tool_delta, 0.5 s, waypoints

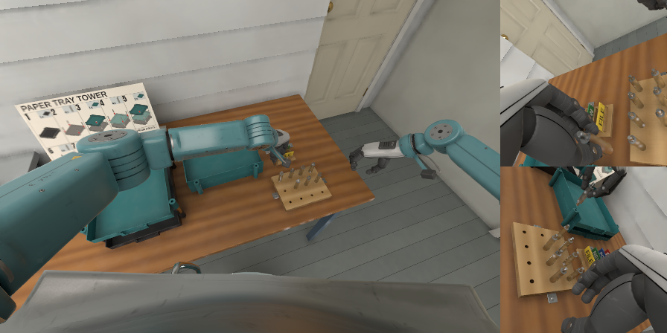R 370 554 364, 0 100 0, -87 0 49, 29, tips 15 24 125, 24 69 126, 6 69 125. L 88 533 397, 0 100 0, -56 0 -83, 8, tips 15 -34 124, 24 -57 125, 6 -55 125. Base. Camera 717, 0 83 56, 100 0 0

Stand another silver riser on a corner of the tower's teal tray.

R517578519500500500501t500500500i500500500m500500500 L412488468500501529492t500496500i500502499m500501500
